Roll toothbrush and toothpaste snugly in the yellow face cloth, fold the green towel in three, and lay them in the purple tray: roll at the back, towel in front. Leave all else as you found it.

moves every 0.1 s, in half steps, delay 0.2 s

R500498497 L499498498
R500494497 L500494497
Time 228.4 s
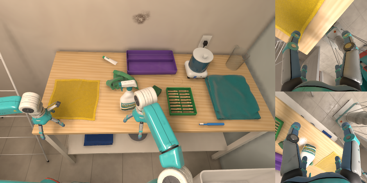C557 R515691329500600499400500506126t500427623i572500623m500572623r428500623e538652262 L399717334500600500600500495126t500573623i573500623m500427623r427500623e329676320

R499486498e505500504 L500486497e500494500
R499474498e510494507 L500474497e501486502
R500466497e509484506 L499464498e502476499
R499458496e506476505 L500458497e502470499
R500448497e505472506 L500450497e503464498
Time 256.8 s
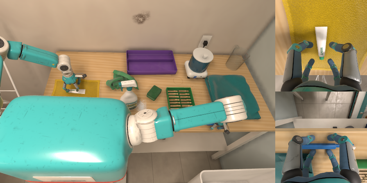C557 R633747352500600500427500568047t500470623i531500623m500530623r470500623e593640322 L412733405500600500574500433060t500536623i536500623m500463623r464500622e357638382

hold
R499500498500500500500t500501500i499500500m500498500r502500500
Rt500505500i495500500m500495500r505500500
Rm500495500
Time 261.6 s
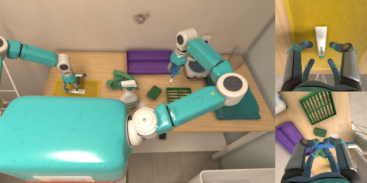C557 R559677398500600500408500460018t500484623i517500622m500516623r483500623e586622332 L412732405500600500574500433060t500536623i536500623m500463623r464500622e357638382

Ri486498493m499485493r516498492
Ri486498493m499485493r516498492
Ri486498493m499485492r516498492
Ri486498493m499485492r516498492
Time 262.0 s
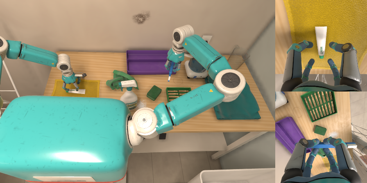C557 R555674400500600500411500454018t500484623i517500622m500516623r483500623e585621335 L412732405500600500574500433060t500536623i536500623m500463623r464500622e357638382

Ri486498493m499485492r516498492 B500500502
Ri486498493m499485493r516498492 B500500514
Ri486498493m499485493r516498492 B500500532
R497498500i486498493m499485493r516498492 B500501548
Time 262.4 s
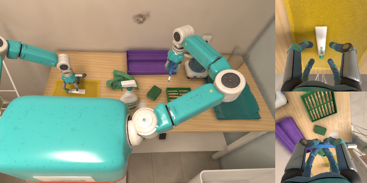C557 R555674400500600500411500454018t500484623i517500622m500516623r483500623e585621334 L412732405500600500574500433060t500536623i536500623m500463623r464500622e357638382

Ri486498493m499485492r516498492 L497498500 B500502552
R498498504i486498493m499485492r516498492 B500503546
Ri486498493m499485493r516498492 B500505532
Ri486498493m499485493r516498492
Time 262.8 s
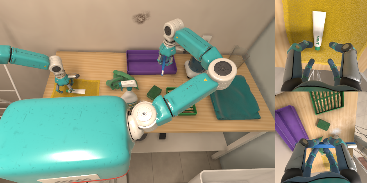C557 R544674412500600500417500444018t500484623i517500622m500516623r483500623e581621351 L401732400500600500581500442060t500536623i536500623m500463623r464500622e349638371

R505496494i486498493m499485493r516498492 L503496498
Ri486498493m498485493r516498492
Ri486498493m498485492r516498491
Ri486498493m498485492r516498491
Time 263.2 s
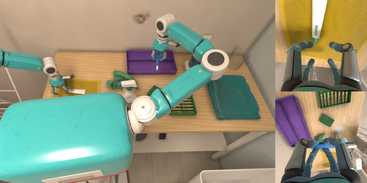C557 R538675418500600500420500440018t500484623i517500622m500516623r483500623e579621358 L396732398500600500584500446060t500536623i536500623m500463623r464500622e345638366

Ri486498493m498485492r516498492
Ri486498493m498485492r516498492
Ri486498493m498485493r516498492
Ri486498493m498485493r516498492
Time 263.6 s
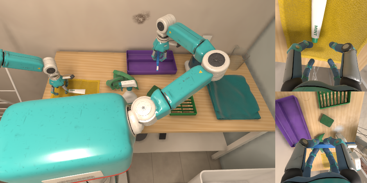C557 R538674418500600500420500440018t500484623i517500622m500516623r483500623e579621358 L396732398500600500584500446060t500536623i536500623m500463623r464500622e346638366

Ri486498493m498485493r516498492
Ri486498493m498485492r516498492 B500500500
Ri486498493m498485492r516498492e496488498
Ri486497493m498485492r516497492
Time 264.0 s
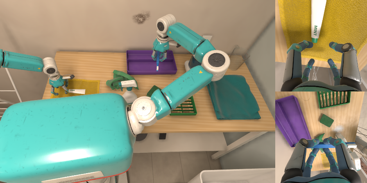C557 R538674418500600500420500440018t500484623i517500622m500516623r483500623e579621358 L396732398500600500584500446060t500536623i536500623m500463623r464500622e346638365

Ri486497493m498485493r516497492e494480495
Ri486497493m498485493r516497492e491474494
Ri486497493m498485493r516497492e491474494
Ri486497493m498485492r516497492e492478496
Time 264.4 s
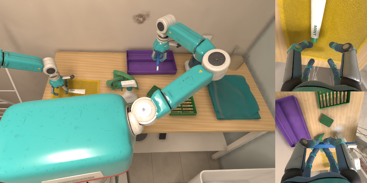C557 R538675417500600500420500440018t500484623i517500622m500516623r483500623e578619357 L396732398500600500584500446060t500536623i536500623m500463623r464500622e346638365

Ri486497493m498485492r516497492e490478497
Ri486497493m498485492r516497492e489476496
Ri486497493m498486493r516497492e489478496
R502496499i486497493m498486493r516497492
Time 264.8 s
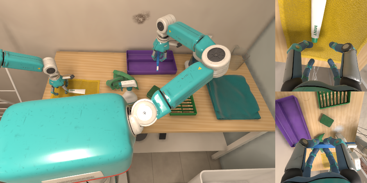C557 R538674417500600500420500440018t500484623i517500622m500516623r483500623e576613356 L396732398500600500584500446060t500536623i536500623m500463623r464500622e346638365

Ri486497493m498486493r516497492
Ri486497493m498486493r516497492
Ri486497493m498486493r516497492
Ri486497493m498486493r516497492
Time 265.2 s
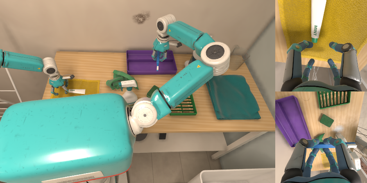C557 R538674418500600500420500440018t500484623i517500622m500516623r483500623e574611356 L396732398500600500584500446060t500536623i536500623m500463623r464500622e346638365

R495496496i486497493m498486493r516497492 L500496500500498500500t500496500i495500500m500505500r504500500
R484498495500494500500i486497493m498486493r516497492 L495496504502494499500
R464498495500486500500i486497493m498486493r516497492e494502515 L490494510503488500500t500496500
R440498493500478500500i486497493m498486493r516497492e482496526 L483494521503478500500t500496500i496500500m500504500r504500500
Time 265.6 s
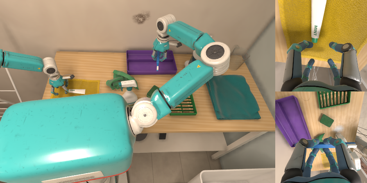C557 R538674418500600500420500440018t500484623i517500622m500516623r483500623e574611356 L396732398500600500585500447058t500536623i536500623m500464623r465500622e346638365

R420498494500470500500i486497493m498486493r516497492 L481492527504470499500i496500499m500504499
R408498492500466500500i486497493m498486493r516497492 L478490530506466498500t500500501i500500501m500500501r499500500
R404498490500466500500i486497493m498486493r516497492 L473490531506466498500t500499500i498500500m500502500r502500500
R404498490500464500500i486497493m498486493r516497492 L474490532506464498500t500494498i491500498m500509498r508500498
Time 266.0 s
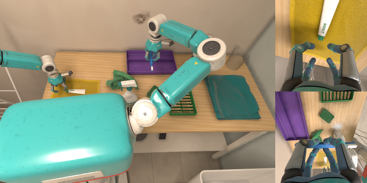C557 R526674417500600500431500428018t500484623i517500622m500516623r483500623e570609361 L393731402500600502592501460047t500530623i530500623m500470623r469500622e344637365

R404498490500464500500i486497493m498486493r516497492e442480539 L476490531506464498500t500499500i499500500m500501500r501500501
R403498491501464502500i487497493m498486493r516497492e436482539 L476488531504464499500r499500501
R404496490501464502500i487497493m498486493r516497492e437486536 L476490531504466499500i504500501m500496501
R404498490501464502500i486497493m498486493r516497492 L479490531506466498500
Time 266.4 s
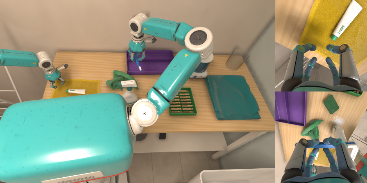C557 R505675415501600500453500412018t500484623i517500622m500516623r483500623e559605370 L388729410501600507599500486039t500527622i526500622m500474622r473500622e342637364

R407502491500466500500i486497493m498486493r516497492 L479492529506466498500
R409512487500466500500i486497493m498486493r516497492 L484496525505466496500
R411524483500464500500i487497493m498486493r516497492 L489500521506464495500
R417538480500464500500i487497493m498486493r516497492 L492500519506466495500
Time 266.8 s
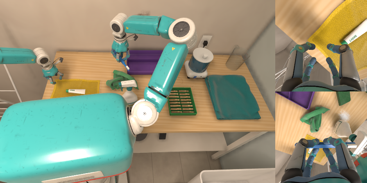C557 R484675414500600500477500403018t500484623i517500622m500516623r483500623e544603378 L383728416500599510599499512045t500529623i529500623m500471623r471500623e342637364

R419550476501464502500i487497493m498486493r516497492 L493500518506466495500
R419554474501464502500i487497493m498486493r516497492 L495502519506466495500
R422554474500466500500i487497493m498486493r516497492e425524524 L493502518506466495500
R421554475500466500500i487497493m498486493r516497492 L492502519508466494500
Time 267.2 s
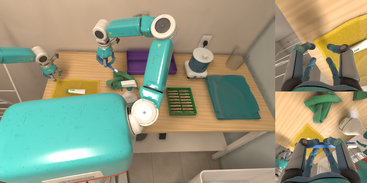C557 R465684410500600500505500400018t500484623i517500622m500516623r483500623e529606385 L381728421501599515593494537045t500529623i529500623m500471623r471500623e342639364

R421554475500464500500i487497493m498486493r516497492 L492502519508466494500e508498504
R419554474501464502500i487497493m498486493r516497492 L493502518506468495500e513498507
R423556476501466502500i487497493m498486493r516497492 L498498517505472496500e508502504
R426560476500468500500i487497494m498486493r516497492 L497498510503480498500
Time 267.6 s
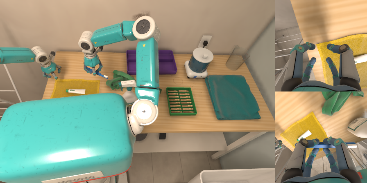C557 R448696404501600500531500405018t500484623i517500622m500516623r483500623e512613391 L379729426500598520580488559045t500529623i529500623m500471623r471500623e343639364

R430564478500470500500i487497494m498486493r516497492 L498498504502488499500
R438568482501472502500i487496494m498486493r516497492
R445574484501476502500i487496493m498486493r516496492
R446576486500478500500i487496493m498486493r516496492
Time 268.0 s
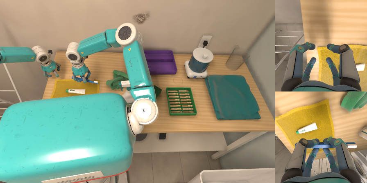C557 R432710400501600500553499415018t500484623i517500622m500516623r483500623e496624392 L378730429499598522569484571045t500529623i529500623m500471623r471500623e344640365

R447576487500478500500i487496493m498487493r516496492
R453574488501480502500i487496494m498487493r516496492
R463568491501484502500i487496494m498486493r516496492
R477556493501490502500i487496494m498486494r516496492
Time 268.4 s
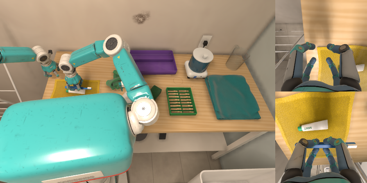C557 R420726397501600500567499426018t500484623i517500622m500516623r483500623e483638391 L378730429499598522569485571045t500529623i529500623m500471623r471500623e344640365

R488546494i487496494m498487494r516496492
R496538498500498500500i487496494m498486494r516496492
R500530500i487496494m498486493r516496492
R502522499i487496494m498486493r516496492
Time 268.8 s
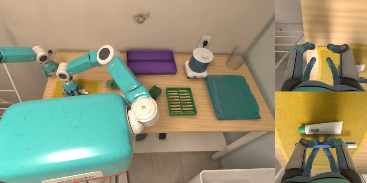C557 R414739396500600500573500432018t500484623i517500622m500516623r483500623e476650388 L378730429499598522569485571045t500529623i529500623m500471623r471500623e344640365

R500512497i487496494m498486493r516496492
Ri487496494m498487493r516496492
Ri487496494m498487493r516496492
Ri485500493m500484492
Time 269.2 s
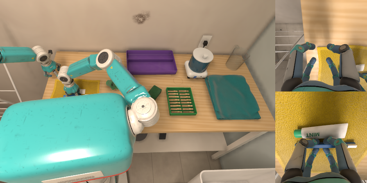C557 R414746396500600500574500433018t500484623i517500622m500516623r483500623e475654387 L378730429499598522569485571045t500529623i529500623m500471623r471500623e344640365

hold
Rt500510495i486500493m500485492r515500492
R500498497t500503498i494500497m500493496r507500496
R500500497t500492500i506500500m500506500r495500500
Rt500487501i512500501m500513501r488500501
R501498494t500487501i513500501m500514501r487500501
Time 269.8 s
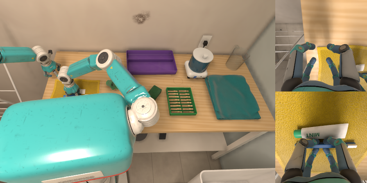C557 R414746396500600500574500432018t500484623i517500622m500516623r483500623e475654387 L378730429499598522569485571045t500529623i529500623m500471623r471500623e344640365

Rt500492500
R500492497t500496500i504500500r495500500
R500482497m500502500r497500500
R502468496t500499500r499500500
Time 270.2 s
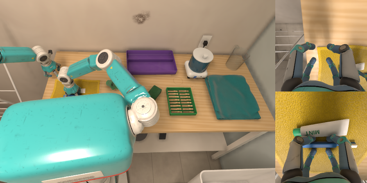C557 R414746395500600500574500432042t500472623i528500623m500527623r473500623e475654387 L378730429499598522569485571045t500529623i529500623m500471623r471500623e344640365

R506454501503500500500t500501500m500499500r501500500
R513448510r501500500
R532454531506500501500
R550468552510500500500
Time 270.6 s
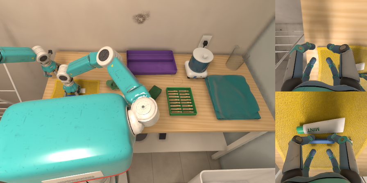C557 R414740395500600501574500432048t500469623i530500623m500530623r470500623e476650388 L378730429499598522569485571045t500529623i529500623m500471623r471500623e344640365

R565478569513502500500
R574484577513502500500
R576486580516500501500
R575488578516500501500e551476514
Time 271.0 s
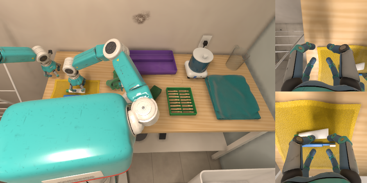C557 R424733406500600507573505432046t500470623i530500623m500530623r470500623e485642392 L378730429499598522569485571045t500529623i529500623m500471623r471500623e344640365

R573488575514500499500
R565488566513502500500
R551492549510502500500 L499498498
R529494528
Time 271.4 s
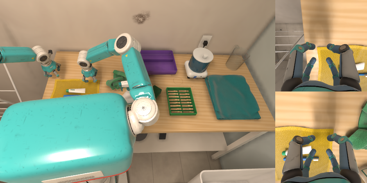C557 R440731423499598518573513433046t500470623i530500623m500530623r470500623e497637396 L378730429499598522569485571045t500529623i529500623m500471623r471500623e344640365

R513496513503500500500
hold
hold
R490508497502500499500 L506508498503500500500
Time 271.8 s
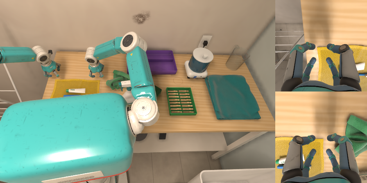C557 R447730431499597522572516433046t500470623i530500623m500530623r470500623e503636397 L378730429499598522569485571045t500529623i529500623m500471623r471500623e344640365

R483522498 L512522499504500499500
R473540498504500499500 L516540501504500499500
R472552499506500501500 L517552502504500499500
R479552499 L514552499503500500500
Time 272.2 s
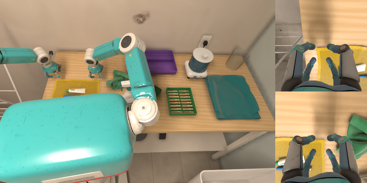C557 R446733431500597523573516433046t500470623i530500623m500530623r470500623e500638397 L379732429499597524569483571045t500529623i529500623m500471623r471500623e345641366

R489542499503500500500 L509542498
R496528498 L503528498
R499516498 L500518497
R499506498
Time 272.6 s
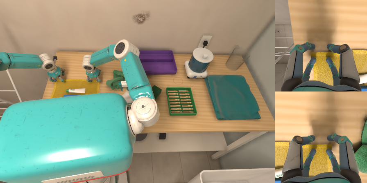C557 R441744431500597526573518434046t500470623i530500623m500530623r470500623e494647396 L382743430499597525569482571045t500529623i529500623m500471623r471500623e349649368

hold
Lm500498501
L499508498r498500501
Rt500504500i496500500m500497500r503500500 Lt500496500i496500500m500501501r502500501
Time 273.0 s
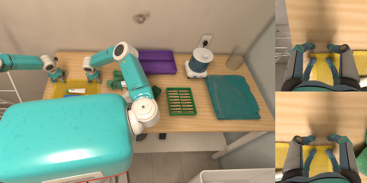C557 R441745431500597526573518434045t500470623i530500623m500529623r471500623e494649395 L382745429499597526569482570044t500529623i529500623m500472622r472500622e349650368

R502504499t500505500m500496500r504500500 Lt500495500i495500500m500503501r503500501
R500506497t500505500i495500500 L500508497t500495500r503500501
Rt500505500i495500500m500496501r504500501 Lt500495500i495500500m500503501r504500501
R500506497t500505500i495500500m500497501 L499508496t500495500i495500500m500503501r504500501
R500506497t500505500i495500500m500497501r504500501 L499508496t500495500i495500500m500503501r504500501
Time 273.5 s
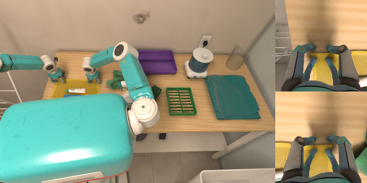C557 R441746431499597526573518434037t500475623i526500623m500525622r474500622e494649395 L382745429499597525569482570036t500525623i525500623m500475622r474500622e349650368

R500506497t500505500i495500500m500496500r504500500 L499508496501500502500t500495500i495500500m500503501r504500501
R500506497t500505500i495500500m500496500r505500500 L499508496t500495500i495500500m500503501r504500500
R500508497t500505500i495500500m500496500 L499508496t500495500i495500500m500503501r504500500
R499506496t500505500i495500500m500497501r504500501 L499508496t500495500i495500500m500503501r504500501
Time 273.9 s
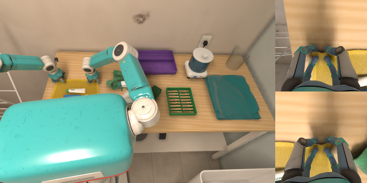C557 R440746430499597526573519434026t500481623i521500623m500520623r478500623e493649395 L383745429500597526569481570025t500519623i520500623m500480622r479500623e349650368

R502506496t500505500i495500500m500497501r504500501 L499508496t500495500i495500500m500503501
R502506496t500505500i495500500m500497501r504500501 L499508496t500495500i495500500m500503501r504500501
R502508496t500505500i495500500m500496500r505500500 L498508494t500495500i495500500m500503501r504500501
R501508494t500506500i495500500m500495500r505500500 L498508494t500494500i494500500m500503501r504500501
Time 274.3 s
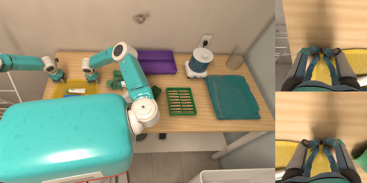C557 R439746429499596526573519434015t500487623i515500623m500515623r483500623e493649395 L384745428500597526569481570014t500513623i514500623m500485622r483500623e349649368

R501508494t500506500i494500500m500495500r501500500 L498510494t500494499i494500499m500504500r505500500
Rt500506500i494500500m500495500r499500500 L498510494t500493499i493500499m500505500r499500500
Rt500506499i494500499m500499499 Lt500497498i492500498m500503500
R500510497t500507499i492500501m500500499 Li490500500m500500499r499500500
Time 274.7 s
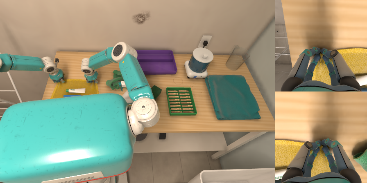C557 R439746429499596527572519434006t500494624i510500624m500513624r485500623e492649395 L384745427499596527569481570007t500509625i511500625m500488623r486500623e350649368

Rt500503498i491500500 L499510496t500495498i489500500m500501500r501500500
R501506494t500503498i490500499m500499500 L499508496t500484492i481500487m500516491r515500492
R501502494t500514491i479500485m500484492r515500493 L498504494t500476484i469500471m500528480r528500481
R501496494t500524483i466500469m500471480r527500482 L498498494t500472477i463500458m500535469r535500471
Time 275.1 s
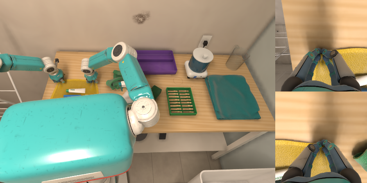C557 R439746429499596527573519434004t500496625i509500628m500513623r484500623e492649395 L384745427499596527569481570005t500508624i507500627m500489623r486500623e350649368

R504490495t500530475i460500456m500464469r535500472 L498490494i464500462r533500473
R502490496t500529476i461500459r533500473 Li465500464
Ri461500461
R502496499t500528477m500465471r532500474
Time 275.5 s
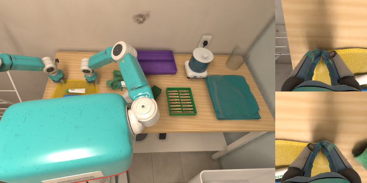C557 R439746428499597526573518434001t500498624i506500626m500512623r488500621e492648395 L384745426499597526569482570000t500504623i505500624m500491622r489500621e349648368

L499496498
R503494498 L499494498
R502486496496500501500 L499484496497500500500
R501476492492500499500 L500474493492500499500
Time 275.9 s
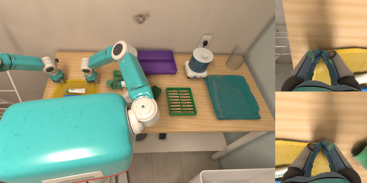C557 R439745428499597526573518434001t500498623i506500625m500512622r488500621e492648395 L384744426499597526569482570000t500504623i505500624m500491622r489500621e349648368

R503462480484500499500 L501460482484500499500
R502452466479500499500 L500452467477500500500
R502456450477500500500m500465470 L501456449476500501500
R503468435474500499500 L503466435474500499500
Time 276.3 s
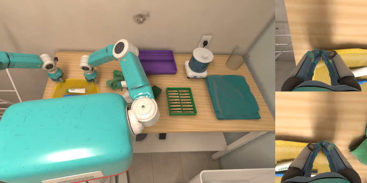C557 R439740426500598520573514433001t500498623i506500625m500512622r488500621e495645396 L384740424500598520569486571000t500504623i505500624m500491622r489500621e348645367

R502486428476500498500 L501486429476500498500e487484493
R502504430479500499500 L501504429479500499500
R502520440482500499500 L501518439483500501500
R503526455484500499500 L500526454486500501500
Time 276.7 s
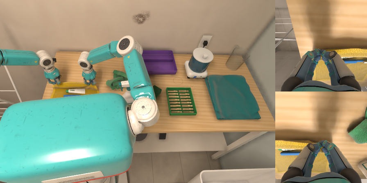C557 R439734413500600502573501431001t500498623i506500625m500512623r488500621e498642396 L385733412500600502569498573000t500504623i505500624m500491622r489500621e344640365

R501522469490500500500 L500524470490500500500
R501516482494500499500 L500516480493500500500
hold
R502502496
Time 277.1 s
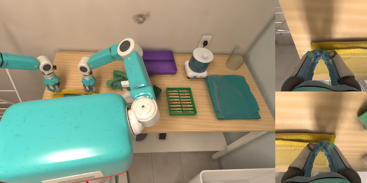C557 R439739403500600491573494432001t500498623i506500625m500512623r488500621e499646397 L385738401500600491569506572000t500504623i505500624m500491622r489500621e343642365

hold
hold
R502496499
Ri462500462m500465471r531500475 L500498497t500474479i465500466m500534471r531500475
R502498496498500501500t500516487i473500475m500475481r522500484 L499500496t500485487i476500478m500524482r522500484
